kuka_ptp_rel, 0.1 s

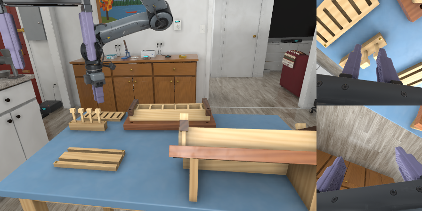R joints 124 -7 -122 116 -44 16 -149, 317 47 1227, 0 0 -100, 0 100 0, 94. L joints -31 44 -106 112 76 -47 -50, -188 181 975, 0 -1 -100, 99 12 -1, 31. Torso joints 765. Base. Camera 680 42 1263, -83 41 -37, 46 89 -5

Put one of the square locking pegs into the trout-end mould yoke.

L: PTP_REL {A1 -3.23, A2 -3.54, A3 3.25, A4 -2.14, A5 0.17, A6 0.88, A7 -10.27}
